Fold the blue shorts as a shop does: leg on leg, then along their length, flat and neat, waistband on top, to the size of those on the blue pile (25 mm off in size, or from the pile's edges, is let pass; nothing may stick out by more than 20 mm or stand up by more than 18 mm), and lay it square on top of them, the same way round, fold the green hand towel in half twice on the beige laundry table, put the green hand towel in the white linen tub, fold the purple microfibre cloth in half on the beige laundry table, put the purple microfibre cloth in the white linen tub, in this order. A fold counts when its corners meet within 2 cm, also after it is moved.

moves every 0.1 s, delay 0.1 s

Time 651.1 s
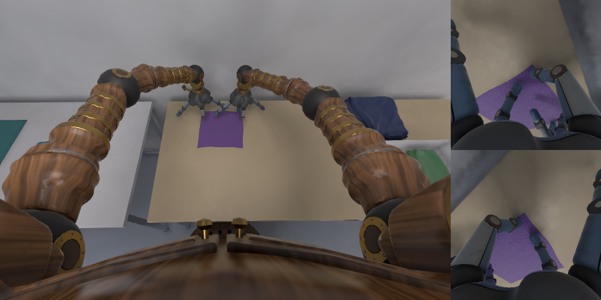C562 R524718428498600499516499401031t500475679i646500657m500526679r354500657e576608345 L468718430502600499483501598031t500525679i646500657m500475679r354500657e424594349

R500503499501500500500 L500503499
R500502499 L500502498
R500501498501500500500t500502499m500497499r501500501 Lt500498499i499500501m500503499
R500501497t500506497i496500504m500491496r505500504 L500500496t500495498i496500503m500507497r502500502
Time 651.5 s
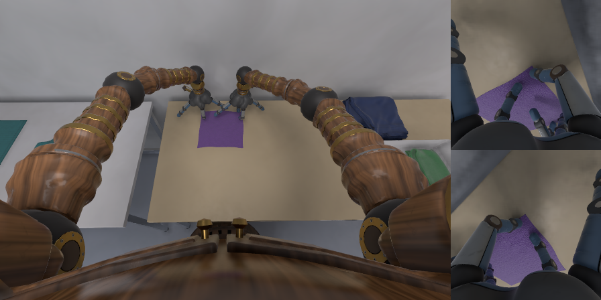C562 R524720429498600500516500401029t500476679i646500657m500525679r354500657e575608345 L468720430502600499483502598030t500525679i646500657m500475679r354500657e427596349

R501500496t500509496i492500506m500487494r507500506 L500500496t500499500i500500501m500501500r501500500
Rt500508496i492500506m500488494r508500506 L500499496t500498499i499500501m500503498r501500501
R500499496i492500506r508500506 Lt500501502i502500498m500499502r499500499
R500499495t500503499i492500506r508500506 L500499496t500501501m500499501r497500497
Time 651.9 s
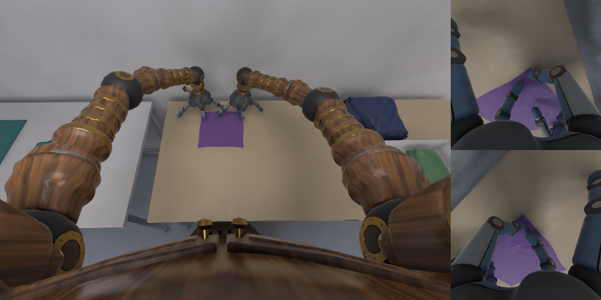C562 R524720428498600500516501401007t500485674i638500664m500512672r362500664e576609345 L468720429502600499483502598023t500521677i645500659m500479677r357500660e426596349

Rt500496505i509500493m500507507r491500493 L500499496t500498499i498500502m500504498r499500499
R501498496 L501499495t500497501i501500499m500503501r497500497
R500499496t500498503m500505505 Lm500503501
R500499496i503500497m500499500 L501499496t500498501m500502501
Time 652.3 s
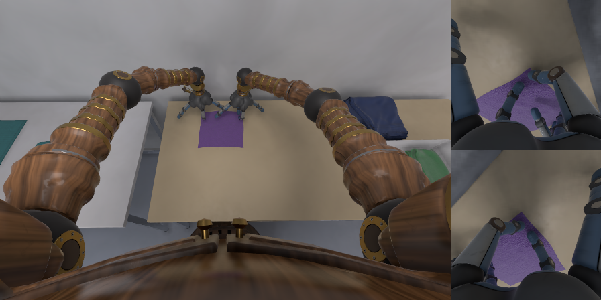C562 R524720427498600500516501401014t500483678i644500659m500516678r356500659e577609344 L468720428502600499483501598018t500519678i645500659m500481678r357500661e425595349

R501500496t500505498i497500503m500493497r502500501 L501499496t500496500m500505500
R501500496t500508496i492500506m500488494r507500506 L500499496t500499500m500502499r497500497
R501499496t500508496m500488494r508500506 L500499497t500495498i497500503m500508496r499500499
Rt500505497i492500506r508500506 L500499496t500491496i494500505m500513493r503500503
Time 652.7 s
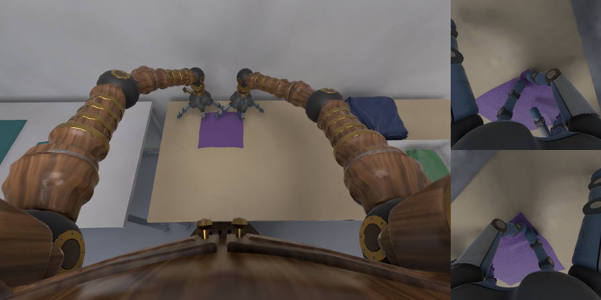C562 R524720426498600500516501401000t500489675i640500663m500508674r359500662e579609344 L468720427502600499483502598011t500515678i646500657m500485678r358500661e424595349

R500498497t500502500i492500506m500498499r508500506 L501498496t500491495i492500506m500513493r507500505
R500497496t500498504i509500493m500505505r491500493 L500497497i492500506r508500506
L500497497i492500506r508500506
Rt500501502m500502504 Li492500505r508500505
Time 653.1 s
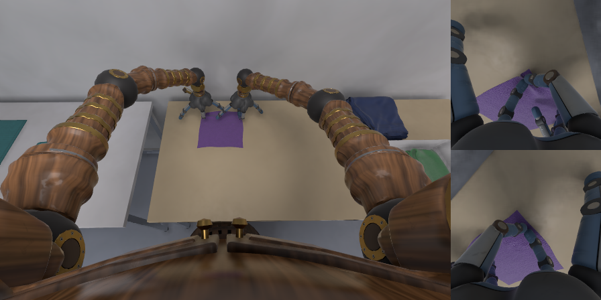C562 R524719425498600500516501401001t500489678i639500663m500509676r360500662e580609344 L469719426502600499483502598000t500509675i637500664m500494673r366500667e423594349

R500499498t500504501m500498502 Li492500505r507500504
Rt500504500m500496500 Li492500505r505500503
Rt500505500m500494502 Li493500504r506500504
Rt500506501m500494501 Li493500504r506500503
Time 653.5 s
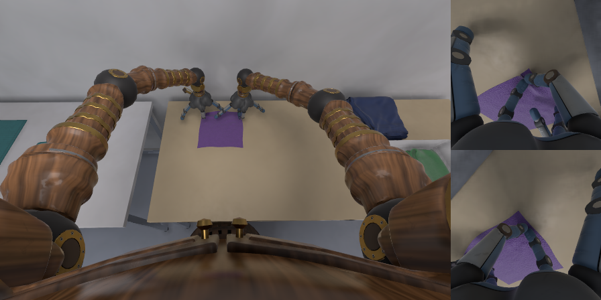C562 R524719425498600500516501401000t500492679i646500658m500509679r354500658e580609344 L469719426502600499483502598000t500509675i627500671m500494673r374500672e422594349

Rt500506500m500494500 Li493500504r503500502
Rt500508495i499500501m500490496r501500500 Li494500503r501500500
Rt500512492i494500505m500483492r504500503 Li494500503r502500501
Rt500515490i492500506m500478488r508500506 Lr501500500
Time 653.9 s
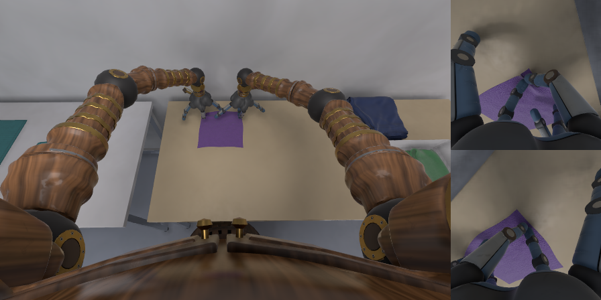C562 R524719425498600500516501401000t500492682i645500658m500506682r356500659e580609344 L469719426502600499483502598000t500509675i619500675m500494673r378500675e423594349

Ri492500506r508500506 L500497498r502500501
Ri492500506m500480489r508500506 L500495497r502500501
Ri492500505r508500506 L500494497r503500501
Ri492500505r508500505 L500493498
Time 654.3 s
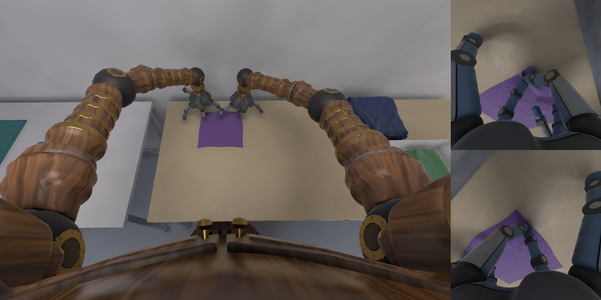C562 R524719425498600500516500401000t500491681i635500666m500505681r365500666e580609344 L469718426502600499483502598000t500509675i616500676m500494673r381500676e422593349

Ri492500505r508500505 L500492499t500504504i530500481m500492506r473500481
Ri492500505r508500505 L500493499t500502504m500495506e506498502
Ri492500505r508500505 Lt500500503
Ri491500504r509500504 Lt500496500m500503501r492500494
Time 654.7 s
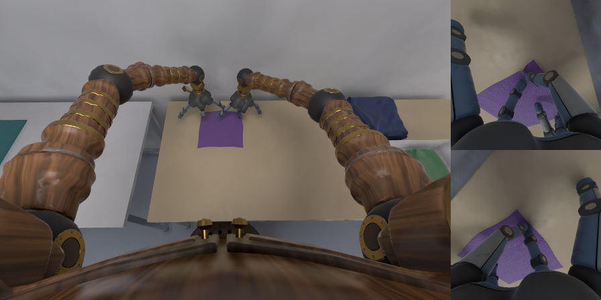C562 R524719425498600500516501401000t500491681i625500672m500505681r375500672e580609344 L469716426502600499483501598004t500512679i642500661m500488679r359500661e420591350

Ri492500504r507500503 L500499498t500494500m500505500
Rr505500502 Lt500498499m500504498
Lt500494497i498500502m500510495r505500504
Rr502500501 Lt500493497i493500506r507500506
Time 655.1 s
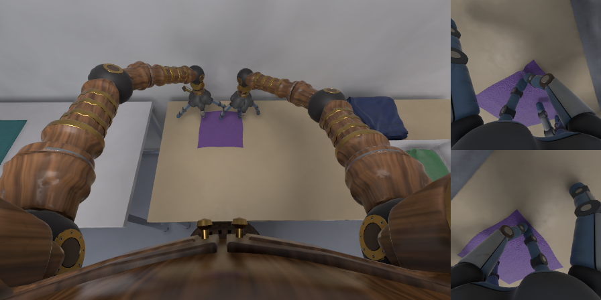C562 R524719425498600500516501401000t500491681i616500677m500505681r383500676e580609344 L469716426502600499483502598000t500508679i646500658m500491679r354500657e420590350

R500499499 Lt500496498i492500507m500506497r508500506
Lr508500506
Lm500506497r508500506
R500499498 Lm500505497r506500504
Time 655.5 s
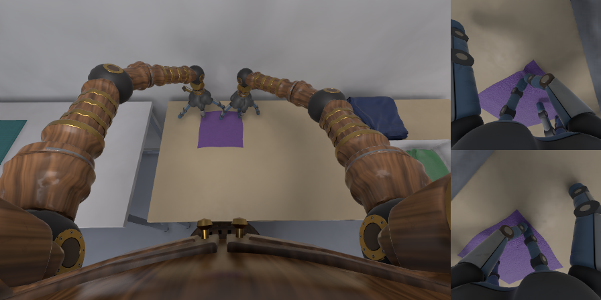C562 R524719425498600500516500401000t500491681i616500677m500505681r384500677e580609344 L469716426502600499483502598000t500508679i638500664m500492679r364500665e420590350

Lt500497498
R500498499t500523485i504500498m500469480r497500499
R500496500t500532477m500455466r496500498
R500494500t500529479i506500497m500460470r494500497
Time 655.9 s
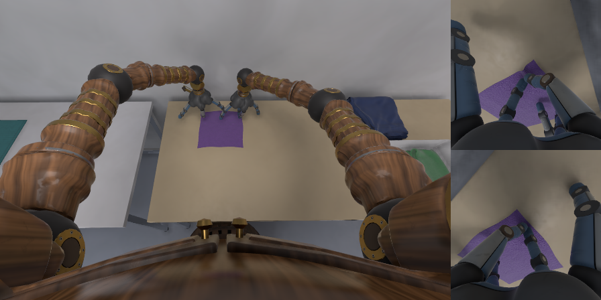C562 R524719425498600500516501401000t500491681i617500676m500504681r383500676e581609344 L469716426502600499483502598000t500508679i638500665m500492679r369500668e420590350

R499494500t500515489i514500492m500482489r486500492
R499495501t500504496i517500490m500498495r483500490 Lt500497498m500504497
R500495501t500493499i516500489m500513500r480500487
R500496501t500499499i514500489m500508500r484500488 Lm500504498
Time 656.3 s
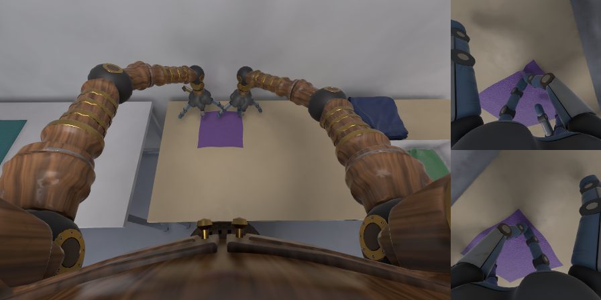C562 R524717426498600500516501401000t500491680i633500668m500506681r367500667e580608344 L469716426502600499483502598000t500508678i638500665m500492679r369500668e420590350

R499498501t500494500i511500491m500509499 Lt500498499m500504498
R499499501t500499500i506500495m500502499
Rt500493500i503500498m500506499
R500499500t500497500m500503500
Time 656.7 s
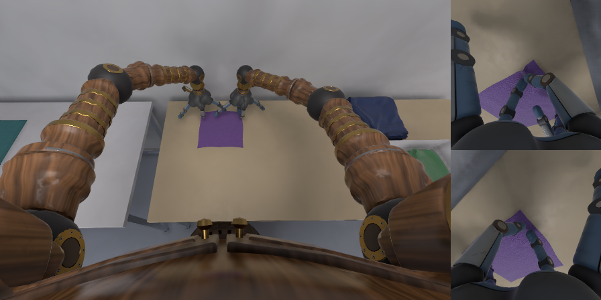C562 R524716427498600500516500401008t500486679i645500658m500514679r354500658e579608345 L469716426502600499483502598000t500508679i638500665m500492679r369500668e420590350

R499498501t500492500m500508500
R499498501t500497500m500504500
R499499502t500493500m500508500
R500499502t500497500m500504500
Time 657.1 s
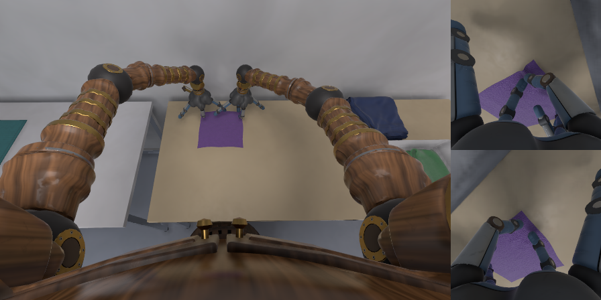C562 R524716428498600500516500401022t500479679i646500658m500521679r354500657e578607345 L469716426502600499483502598000t500508679i638500665m500492679r369500668e420590350

R500499501t500492500m500508500
R500499501t500496500m500504500
R499499501t500492500m500508500
Rt500494500m500507500
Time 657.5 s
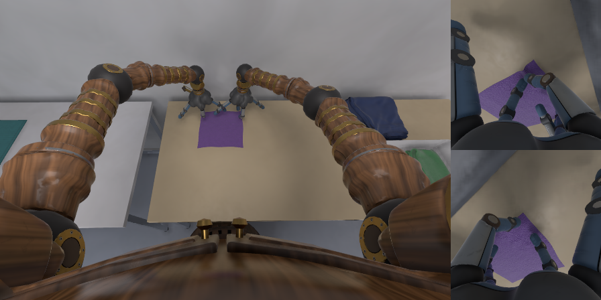C562 R524716429498600500516500401036t500472679i646500658m500528679r354500657e576607345 L469716426502600499483502598000t500508679i638500665m500492679r369500668e420590350

R500498499t500495500
hold
hold
hold
hold
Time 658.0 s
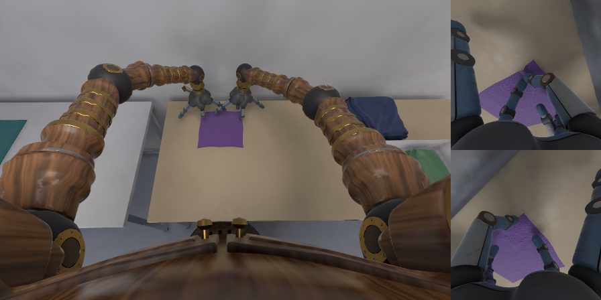C562 R524716430498600500516501401048t500466679i646500658m500534679r354500657e576607345 L469716426502600499483502598000t500508679i638500665m500492679r369500668e420590350

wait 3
R500498498 L500499499t500499499i501500499m500503498r498500499
L499500500t500502499i504500497m500499499r493500495
L499500499t500508500i505500496m500492500r489500492
Lt500505501m500494501r488500491
L500499497t500508501i505500496m500491501
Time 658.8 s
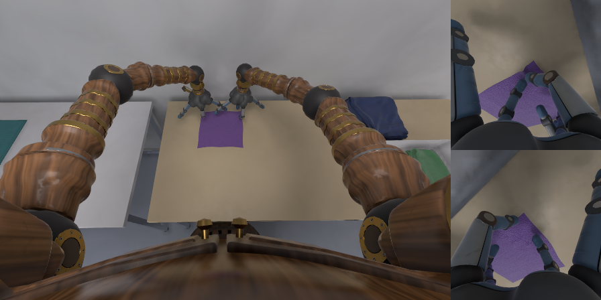C562 R524716430498600500516501401048t500466679i646500658m500534679r354500657e576607345 L469716426502600499483502598005t500513678i640500663m500488678r360500662e421591350

R500499497 Lt500504500i505500495
L499500498t500508500i504500496m500492500
R500499497 Lt500503500i504500496m500497500
R500500497t500504499i499500501m500495498r502500502 L499500498t500506500i503500497m500493500
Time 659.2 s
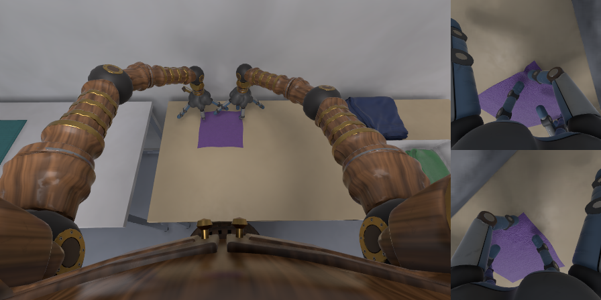C562 R523716429498600500516501401048t500466679i646500658m500534679r354500657e576607345 L468717425502600499483502598021t500521679i642500661m500480678r354500658e420591350

R501500496t500502500i500500499m500498500r500499500 Lt500503500m500496500
R501500495t500504498i499500501m500494498r501500501 L499500499t500506500m500494500
R501500495t500512495i494500505m500483493r506500505 Lt500503500i503500497m500497500
R500500496t500501500i501500500m500499500r499500500 L500500500t500506500m500494500
